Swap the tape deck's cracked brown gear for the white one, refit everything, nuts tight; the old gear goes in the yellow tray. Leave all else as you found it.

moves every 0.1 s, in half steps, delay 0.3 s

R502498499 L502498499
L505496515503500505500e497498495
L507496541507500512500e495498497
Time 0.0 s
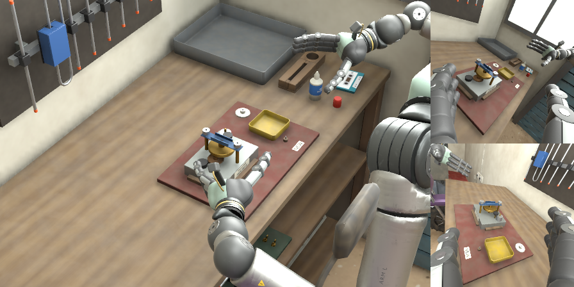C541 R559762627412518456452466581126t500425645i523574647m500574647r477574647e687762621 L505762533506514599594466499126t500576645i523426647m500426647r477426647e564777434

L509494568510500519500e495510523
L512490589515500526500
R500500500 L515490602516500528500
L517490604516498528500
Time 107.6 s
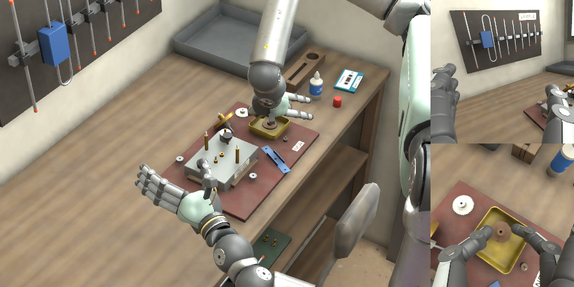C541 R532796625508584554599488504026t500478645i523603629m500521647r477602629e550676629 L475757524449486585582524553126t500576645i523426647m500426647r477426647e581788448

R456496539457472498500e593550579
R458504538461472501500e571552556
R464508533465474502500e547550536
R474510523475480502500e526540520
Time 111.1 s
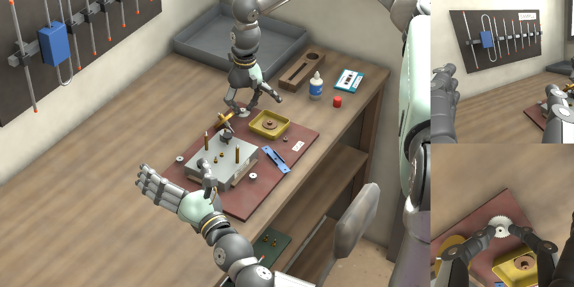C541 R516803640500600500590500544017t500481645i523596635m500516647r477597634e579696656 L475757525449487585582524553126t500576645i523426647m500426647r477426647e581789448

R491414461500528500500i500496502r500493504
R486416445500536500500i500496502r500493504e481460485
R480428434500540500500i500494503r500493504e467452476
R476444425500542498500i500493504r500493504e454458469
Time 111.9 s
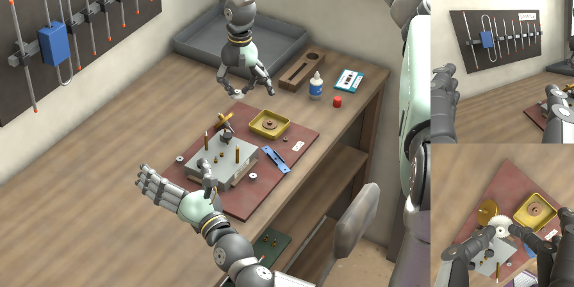C541 R511777624500600500600500508017t500481645i523583643m500516647r477582643e575684652 L475757525449486585582524553126t500576645i523426647m500426647r477426647e581788448

R474510408500546500500e437504453
R472524409500546502500
R472534416498544501500
R478546425498538500500
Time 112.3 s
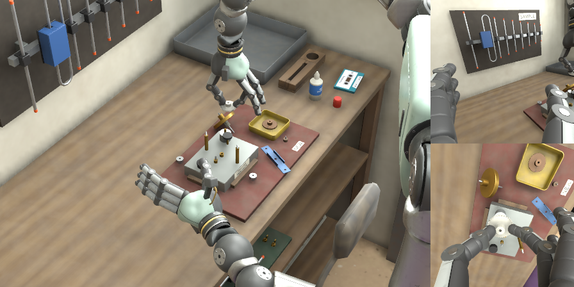C541 R505773605500600501596500472017t500481645i523579645m500516647r477577645e563678642 L475757524449486585582524553126t500576645i523426647m500426647r477426647e581789448

R483552441500532500500
R489546460500522502500
R495534476500514502500
R500516490
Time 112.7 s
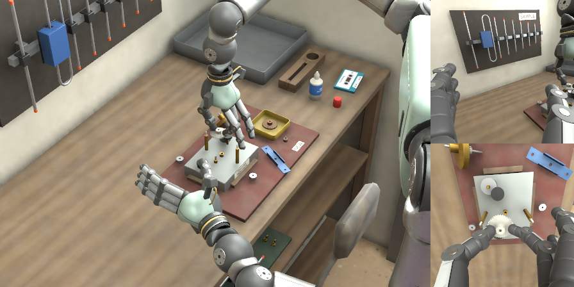C541 R499781586500600501582500443017t500481645i523577645m500516647r477577645e550683632 L475757524449486585582524553126t500576645i523426647m500426647r477426647e581789448

R500504498
hold
hold
hold
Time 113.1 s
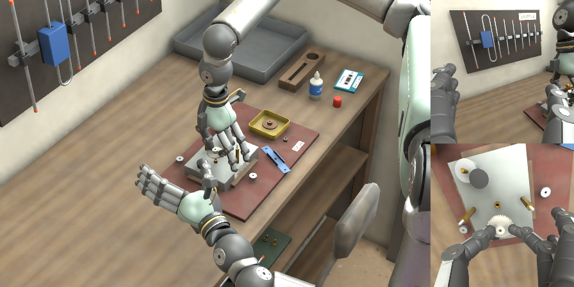C541 R497789580500600501575501433017t500481645i523577645m500516647r477577645e545688627 L475757524449486585582524553126t500576645i523426647m500426647r477426647e581789448

hold
R504498501
hold
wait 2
R504502501
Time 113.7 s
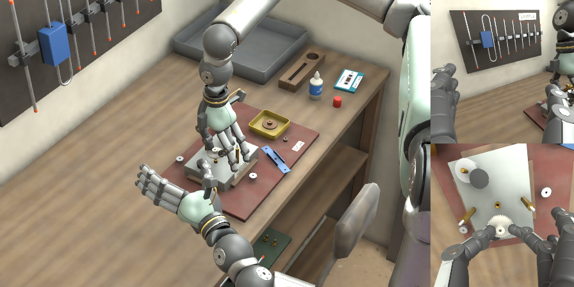C541 R497789581500600501575501434017t500481645i523577645m500516647r477577645e545688628 L475757524449486585582524553126t500576645i523426647m500426647r477426647e581789448

R504508501
R504512501
R502512500
R502512500
R502512499500500502500
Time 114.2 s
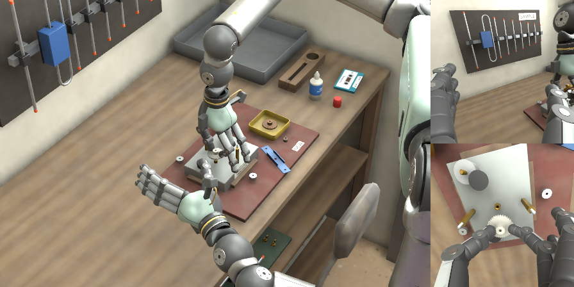C541 R497791581500600501575501434017t500481645i523577645m500516647r477577645e545689628 L475757524449486585582524553126t500576645i523426647m500426647r477426647e581789448

R502514500
R502510500
R502504500
hold
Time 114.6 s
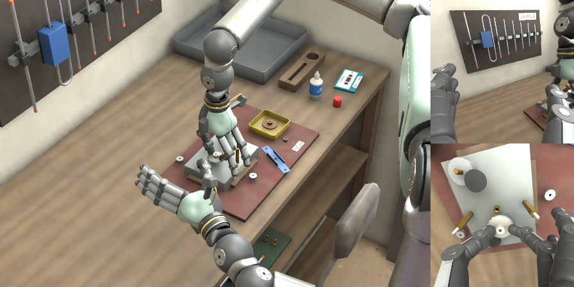C541 R497793581499600501575501434017t500481645i523577645m500516647r477577645e545691628 L475757524449486585582524553126t500576645i523426647m500426647r477426647e581789448

hold
Rt500507497i500503499m500489495r500503499
Rt500504499i500512494m500494498r500512494
Rt500499500i500519489m500500499r500515492
Rt500498500i500518488m500502500r500518489
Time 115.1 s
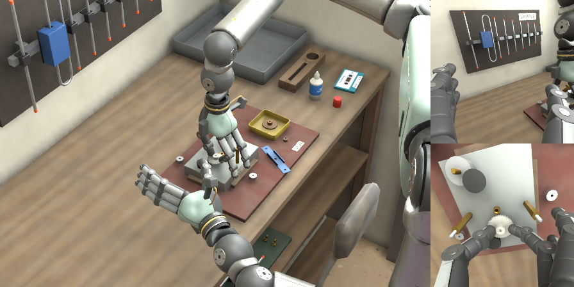C541 R497794581499600501575501434017t500481645i523578645m500516647r477578645e545692628 L475757524449486585582524553126t500576645i523426647m500426647r477426647e581789448

R502492500t500496500i500513491m500504500r500516489
R502476499t500492500i500509493m500509500e502480499
R502460499m500507500r500506495
R502450499
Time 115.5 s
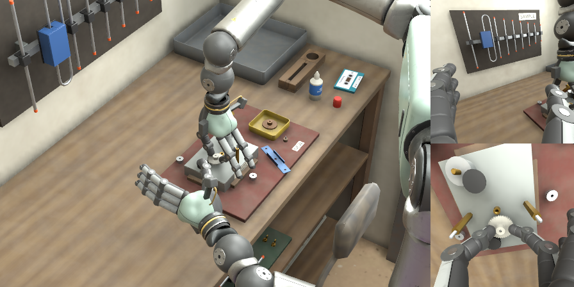C541 R497794581499600501575501434019t500481645i523595635m500517646r477594636e545692628 L475757524449486585582524553126t500576645i523426647m500426647r477426647e581789448

R503446507499490498500t500498500i500501499
R502444519497468495500t500496500m500504500
R504452534495450495500t500493500m500507500
R508464547493440494500t500490500m500510500
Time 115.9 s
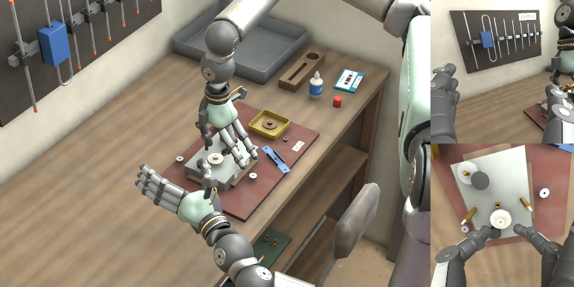C541 R497786581499600501575501434033t500474645i523602630m500524646r477602630e546687628 L475757524449486585582524553126t500576645i523426647m500426647r477426647e581789448

R507474557491436494500t500489500i500502498m500511500
R508484563491434494500t500488500m500512500
R507494565489432495500t500487500m500512500e519486515
R508502563488434497500t500489500m500510500
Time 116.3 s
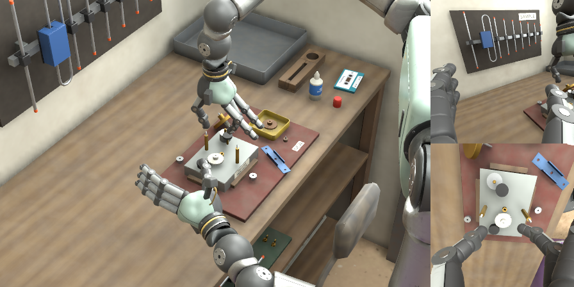C541 R498776589504600496594495468047t500467645i523601631m500532646r477603629e551681632 L475757524449486585582524553126t500576645i523426647m500426647r477426647e581789448

R508508563488436497500m500506500
R510516564488438499500
R508524563488440499500
R508532561486442499500
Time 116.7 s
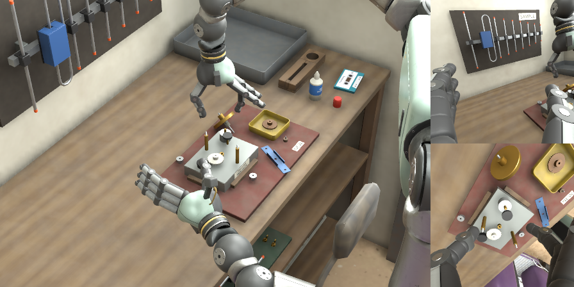C541 R500776603510599491598491517072t500455645i523601631m500545646r477603629e556678637 L475757524449487585582524553126t500576645i523426647m500426647r477426647e581788448

R506540555487446501500
R505548548489452502500e489534502
R506546536489462502500e487540501
R505540524494474501500e488538499
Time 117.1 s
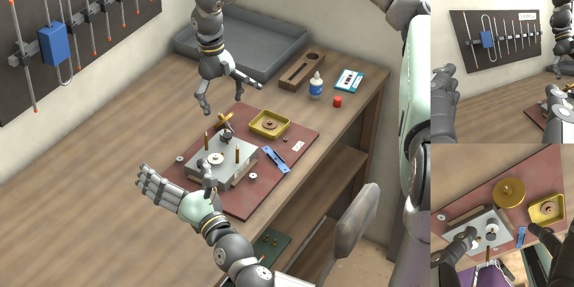C541 R501782617516598486581495559076t500452645i523601631m500546646r477603629e558680638 L475757525449487585582524553126t500576645i523426647m500426647r477426647e581788448

R504526511498486501500e494526501
Re496512499
R502498499
hold
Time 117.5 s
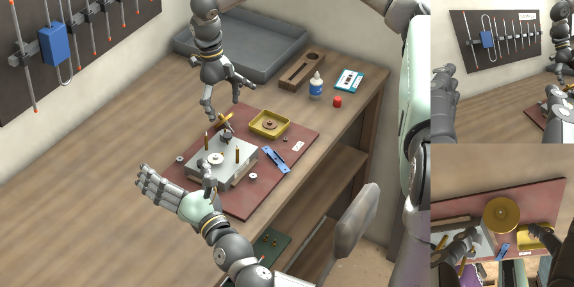C541 R502792625520597484564499577076t500452645i523601631m500546646r477603629e556687639 L475757525449487585582524553126t500576645i523426647m500426647r477426647e582788448

hold
R500506498500498500500
R499516496500496500500
R501522496
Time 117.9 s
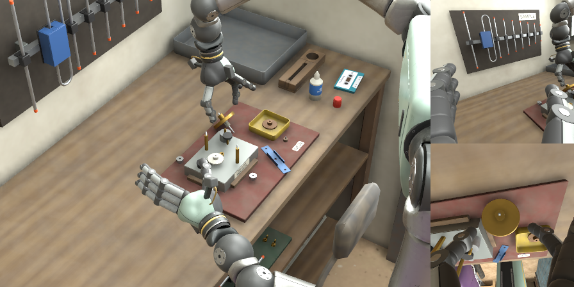C541 R502792625519597484563500578076t500452645i523601631m500546646r477603629e556688639 L475757524449487585582524553126t500576645i523426647m500426647r477426647e582789448

R501522496
R502522499
R500518498t500502500i500502498m500498500
R500512498t500505500m500495500
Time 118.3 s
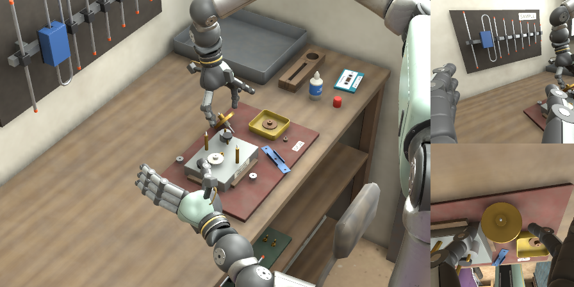C541 R502796624520597485562500579076t500452645i523601631m500546646r477603629e555690639 L475757524449487585582524553126t500576645i523426647m500426647r477426647e581789448

R502506499
Ri500502498m500495500
Rt500504500m500495500
Rt500504500m500495500
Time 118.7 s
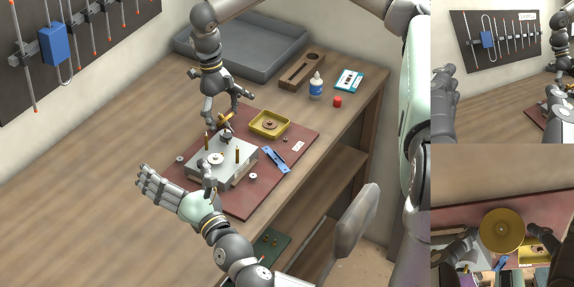C541 R502800624520597485562500579072t500454645i523601631m500544646r477603629e554693638 L475757525449487585582524553126t500576645i523426647m500426647r477426647e581789448

Rt500504500m500495500
Rt500500499m500499500
Rt500508499i500501499m500487498r500499501
R502494499t500516498i500498502m500475495r500496504
R500488498t500523496i500495504m500466491r500492506
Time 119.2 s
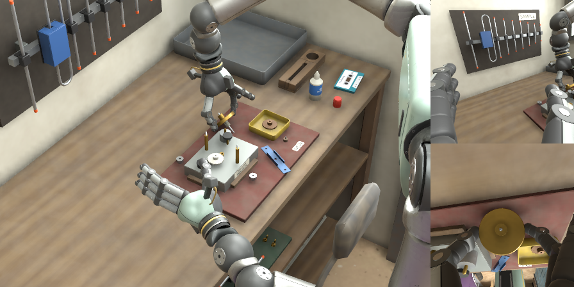C541 R502800624520597485562500579063t500458645i523600631m500538646r477602629e554693638 L475757525449487585582524553126t500576645i523426647m500426647r477426647e581789448

R501472496501500502500i500493505m500468491r500492506
R502452492505502505500t500525495i500493505m500466490r500494505
R503432486512504509500i500493505r500493504
R504420474517504514500i500493504r500493504
R503420460522506519500i500493504r500493504
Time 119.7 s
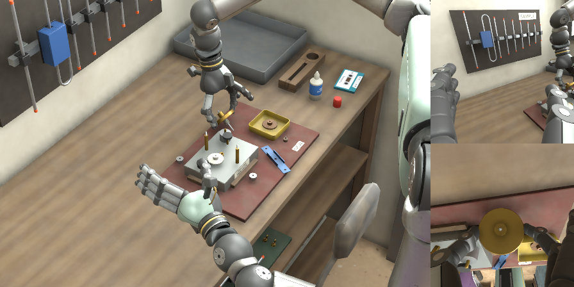C541 R502795624518597486562500578059t500459645i523593637m500536646r477594636e556689640 L475757525449487585582524553126t500576645i523426647m500426647r477426647e581789448

R505432450526508522500i500495503r500493504
R503446443527508525500i500494503r500493504
R502460437527508527500r500493504
R503474433527510527500r500494503
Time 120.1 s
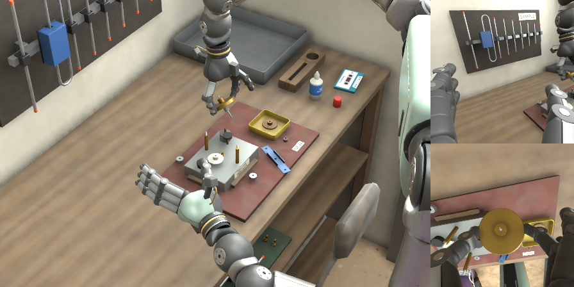C541 R502781618506600499565497576059t500459645i523586641m500536646r477587640e561682642 L475757525449486585582524553126t500576645i523426647m500426647r477426647e582789448

R504488431526510529500i500496502e455472446
R502500431528510529500e438472424
R503510433526508529500e428472401
R503522435524508528500e426478384
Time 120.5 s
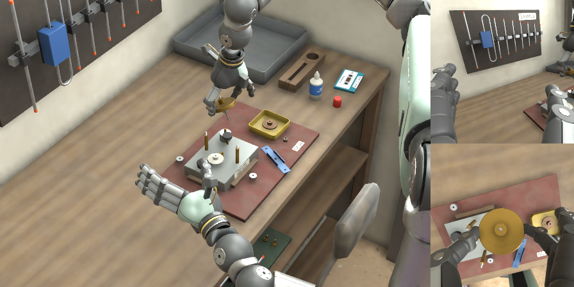C541 R502774605487597520571495570059t500459645i523581644m500536646r477580644e560676639 L475757525449487585582524553126t500576645i523426647m500426647r477426647e581789448

R503532443521508525500e429486371
R504536456516506520500e443494376
R502530472511504513500e462504409
R503520486506502508500e479512450
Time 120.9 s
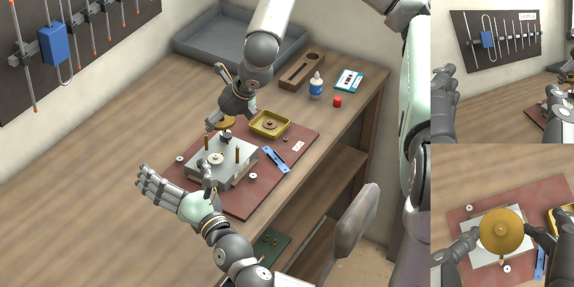C541 R501778591468586540576498565059t500459645i523578645m500536646r477578645e546669619 L475757524449486585582524553126t500576645i523426647m500426647r477426647e581789448

R503508497e491508484
Re498502500
hold
hold
